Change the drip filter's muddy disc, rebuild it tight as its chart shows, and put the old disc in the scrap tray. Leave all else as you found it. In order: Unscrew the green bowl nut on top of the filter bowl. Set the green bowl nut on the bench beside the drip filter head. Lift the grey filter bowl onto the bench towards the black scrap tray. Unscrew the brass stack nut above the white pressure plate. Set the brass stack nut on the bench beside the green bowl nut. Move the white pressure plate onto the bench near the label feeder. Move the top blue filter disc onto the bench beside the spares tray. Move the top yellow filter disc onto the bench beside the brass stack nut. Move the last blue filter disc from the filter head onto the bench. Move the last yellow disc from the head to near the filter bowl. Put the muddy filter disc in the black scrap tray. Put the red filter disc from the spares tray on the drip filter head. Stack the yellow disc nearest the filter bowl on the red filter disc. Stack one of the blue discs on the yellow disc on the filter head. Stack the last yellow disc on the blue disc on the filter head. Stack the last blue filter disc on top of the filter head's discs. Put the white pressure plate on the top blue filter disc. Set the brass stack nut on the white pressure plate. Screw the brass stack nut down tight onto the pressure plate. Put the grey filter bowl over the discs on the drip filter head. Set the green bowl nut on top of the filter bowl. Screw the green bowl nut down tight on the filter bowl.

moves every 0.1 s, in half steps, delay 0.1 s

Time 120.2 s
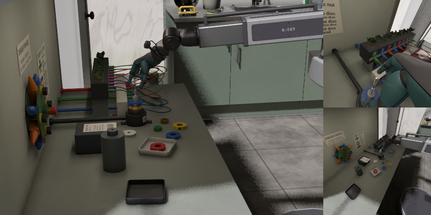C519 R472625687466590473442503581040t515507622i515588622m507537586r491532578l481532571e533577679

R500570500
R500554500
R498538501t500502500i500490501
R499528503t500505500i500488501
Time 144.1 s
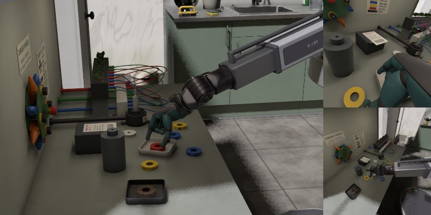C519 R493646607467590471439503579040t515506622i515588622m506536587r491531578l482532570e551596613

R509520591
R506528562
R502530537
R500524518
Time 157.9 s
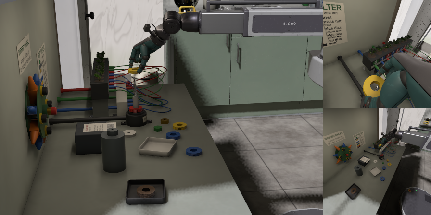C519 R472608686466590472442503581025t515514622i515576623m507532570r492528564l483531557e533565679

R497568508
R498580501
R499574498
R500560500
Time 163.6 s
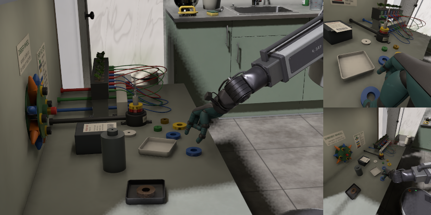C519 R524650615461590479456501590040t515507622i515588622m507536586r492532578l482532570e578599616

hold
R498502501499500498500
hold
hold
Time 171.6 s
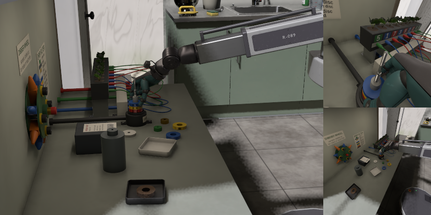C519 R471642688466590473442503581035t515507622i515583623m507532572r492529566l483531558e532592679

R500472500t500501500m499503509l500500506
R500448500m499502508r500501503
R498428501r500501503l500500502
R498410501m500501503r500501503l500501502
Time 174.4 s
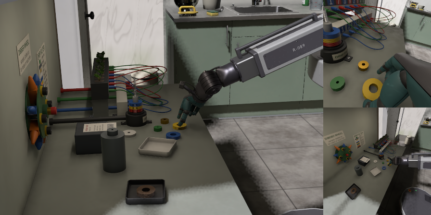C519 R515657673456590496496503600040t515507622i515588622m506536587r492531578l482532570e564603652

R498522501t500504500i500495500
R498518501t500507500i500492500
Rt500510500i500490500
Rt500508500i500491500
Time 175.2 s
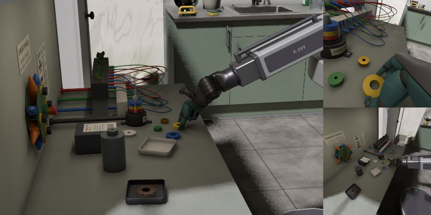C519 R515661673456590496497503600030t515512622i515578623m506536587r492531578l482532570e563607652

R498500501t501517497i502483498m500498496r500499496l502499496
R498486501t501520496i502480497m500498496r500499496l502499496
R496470502m500498496r500499496l502500496
R492452502500496500500m501499496r500499496l501499496
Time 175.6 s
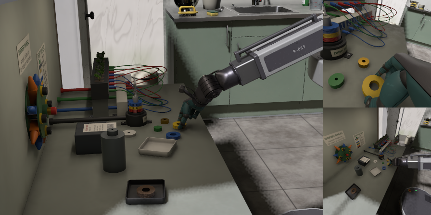C519 R515659673456590496497503600026t515514622i515576623m506534582r492530574l483531565e563606652

R483436506500492500500t501517497i502479497m501499496r500499496l501499496
R464422513500484500500m500499496r500499496l500499496
R445412520500478500500t501518497m500499496r500499496
R435406526500474500500m500499496r500499496l500500498
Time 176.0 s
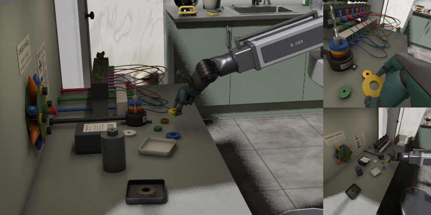C519 R508642676458590491486503599025t515513622i515576623m507532576r492528569l484530559e560591657

R428406526501470502500m500499496r500499496l500501498
R425406528501468502500
R423406529499468503500m500500497r500500497
R422408527499468503500
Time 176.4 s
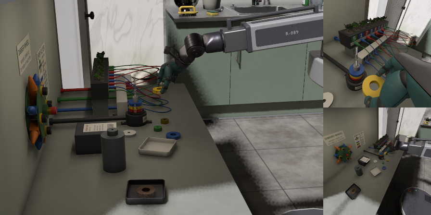C519 R494623680460590483466503594025t515513622i515576623m507531572r492528566l483531557e553579664

R424416526501470502500
R430432525501476502500
R438450524500482500500
R449480518500488500500
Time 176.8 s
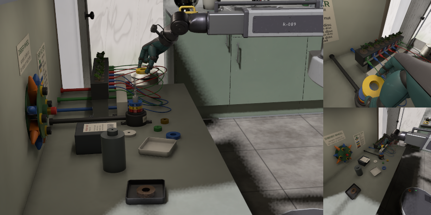C519 R479607685464590475448503585025t515513622i515576623m507532571r492528565l483531557e540564674

R461510512499490503500
R479542508499494503500
R493564504500496500500
R498578501
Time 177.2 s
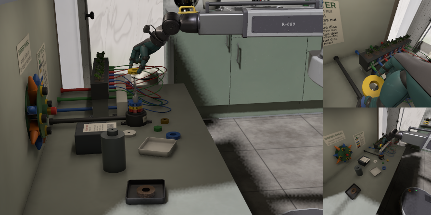C519 R472611688466590473442503582025t515513622i515576623m507532571r492528565l483531557e533565679

R498580501
R498570501
R500554500
R500538500
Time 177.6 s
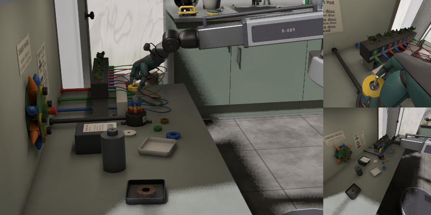C519 R472628688466590473442503581025t515513622i515576623m507532571r492528565l483531557e532581679

R500528500
R500514500
hold
hold
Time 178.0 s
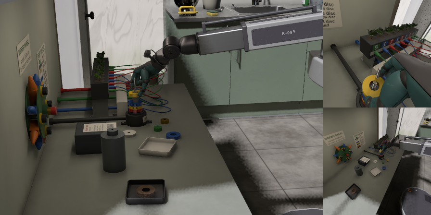C519 R472631687466590473442503581025t515513622i515576623m507532571r492528565l483531557e532584679

R499502503
R498504505
R497508504
R498510501
R500512500
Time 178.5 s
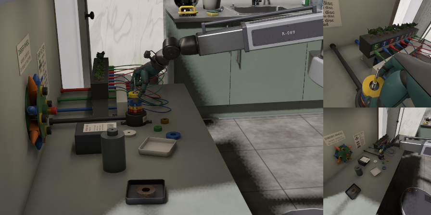C519 R472633688466590473442503581025t515513622i515576623m507532571r492528565l483531557e532585680

R500514500
R498520501
R498524501t501513498i501485498m500501499
R498520501t500505500i500495500m500500499
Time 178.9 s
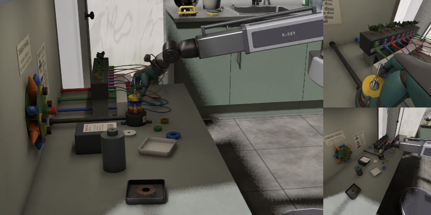C519 R472637688466590473442503581025t516513622i515576623m507532571r492528565l483531557e532588680

R500512500t500499500i500501500m500500501r500500499
Rm500500501r500500499
Rt500499500i500501500r499500500
Rr499500500
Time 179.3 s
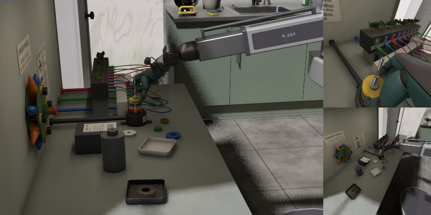C519 R472638688466590473442503581028t516512623i515578623m507532571r492528565l483531557e532590680

Rt500497500i500502500r501500500
Rt500494500i501508500m500500505r500500503l500500503
Rt499494499i500509499m500502509l499500505
R498492501t499497499m500502509r499502507l499501510
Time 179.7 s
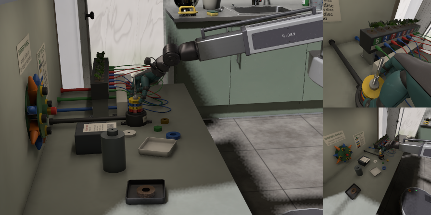C519 R472638688466590473442503581035t516507623i515583623m507532573r492528567l483531558e532590680

R498478501t500501500m499503509l499501506
R498456501m499503507
R500432500t500501500m499502506r500501503l500501502
R500410500m500501503r500501503l500501503
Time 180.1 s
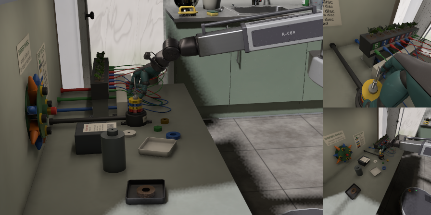C519 R472631688466590473442503581040t515507622i515588622m506535584r492530573l482532565e532586680

R498396501r500501503
R499396498r500501503l500500504
R505406493
R514430484
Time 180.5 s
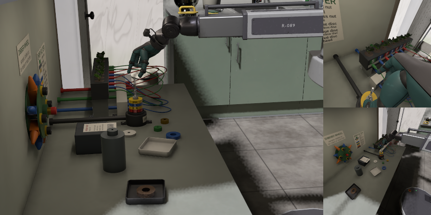C519 R472610688466590473442503581040t515507622i515588622m506536586r492531577l482532569e532568680

R528466471
R540504458
R549540445
R556568437500502500500
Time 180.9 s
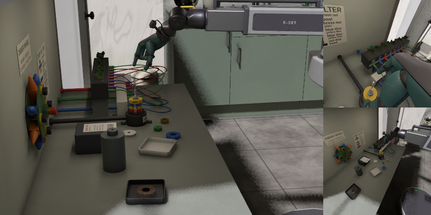C519 R479605680466590473442502581040t515507622i515588622m506536586r492531578l482532570e539561674

R561586434
R563594433
R563596433500502500500
R560596437
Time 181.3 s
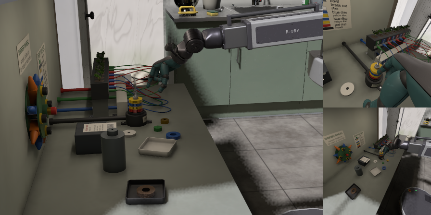C519 R495626664465590474443502582040t515507622i515588622m506536586r492531578l482532570e555579659

R557596439
R551592446499500498500
R540580458
R526566472
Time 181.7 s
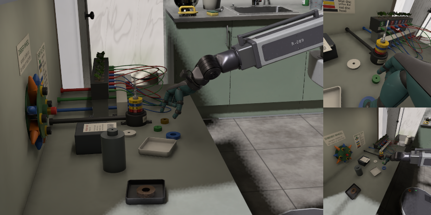C519 R505644653464590474444501583040t515507622i515588622m506536586r492531578l482532570e563592651

R514552484499500498500
R506536495
R502516499
hold
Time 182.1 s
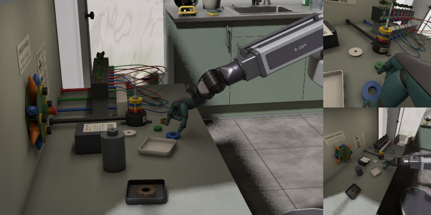C519 R508654650465590474444502583040t515507622i515588622m506536586r492531578l482532570e567601648

R498500501
hold
R498506501
R497516499
R499524498
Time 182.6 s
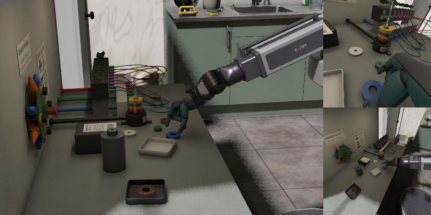C519 R508655650465590474444502583040t515507622i515588622m506536586r492531578l482532570e566602647

R500528500
R498526501t500502500i500497500
R498520501t500506500i500494500
R498514501t500509500i500491500
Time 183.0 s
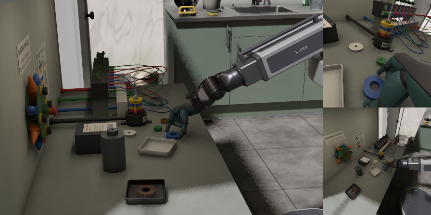C519 R508660650465590474444502583038t515507622i515586623m506536586r492531578l482532570e566606647

Rt500510500i500491500
Ri500492500
Rt500500501i500497500
Rt500501500i501491500m500500499r500500498l501500500
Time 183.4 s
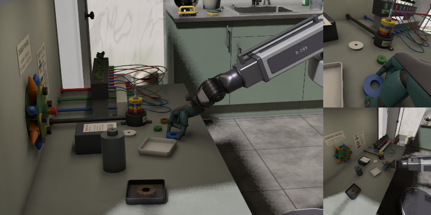C519 R508661649465590474444502583028t515514622i515579623m506536586r492531578l482532570e566607647

Rt500508498i501484499m500498496r500499496l501499497
Rt500515497i502480498l502499496
Rt500517497i501484498m500498496r500499496
Rt500520496i502480497m500498496r500499496l502500496
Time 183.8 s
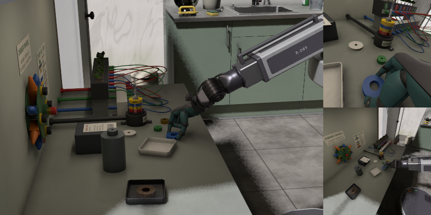C519 R508661650465590474444502583027t516513622i515575623m506534583r492530575l483531567e566607647

R498488501m500499496r500499496l501499496
R498472501m500499496r500499496
R495452507t501518497m500499496r500499496l501499496
R487438515m500499496r500499496
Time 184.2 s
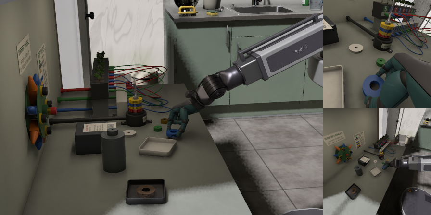C519 R508657650465590474444502583025t515514622i515576623m506533578r492529571l483530562e566605647

R470424530t501518496m500499496r500499496l501500497
R456414546t501519496m500499496r500499496
R447410555
R441408562500498500500t500518496m500500497r500500497l500501499
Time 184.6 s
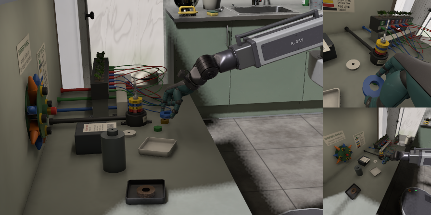C519 R501640657465590474444503583025t515513622i515576623m507531573r492528567l484530559e562592652

R437408567
R437410567
R437412567m500501498r499501498l500501499
R437414567501498502500
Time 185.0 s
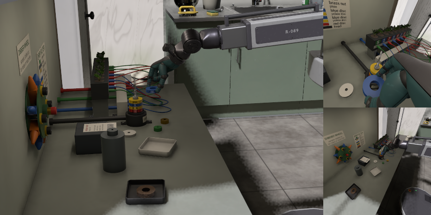C519 R486617673466590473443503582025t515513622i515576623m507532571r492528565l483531557e546571667

R441426562
R447442555
R454470547
R465500537
